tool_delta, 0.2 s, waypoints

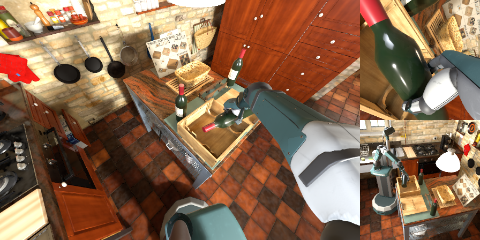R 271 480 362, 46 89 -2, -47 26 84, 68, tips 16 10 125, 21 93 127, 5 92 126. Base. Head 75 55. Camera 1641, 0 82 57, 100 0 0

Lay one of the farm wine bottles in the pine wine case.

R501488504503495487485t499531494i500488501m499484498 B500500500 E499500
